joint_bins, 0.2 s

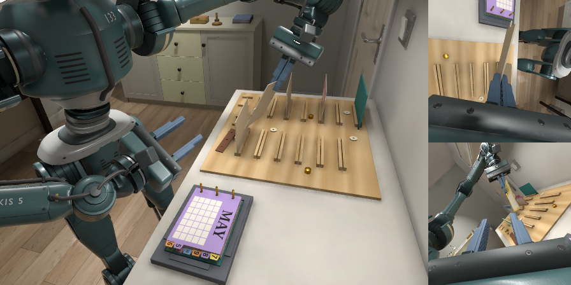R joints 77 52 -100 110 20 34 -96, 411 -13 222, 3 100 8, 84 2 -54, 40. L joints 113 51 -112 83 -48 93 131, 454 252 233, -30 -36 -88, -92 -13 37, 1. Torso joints 423. Base. Camera 768 -346 521, -54 62 -56, 78 63 -6

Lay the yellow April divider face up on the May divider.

122 119 136 127 126 124 115 93 128 124 136 147 145 122 144 1 128 128 128 128
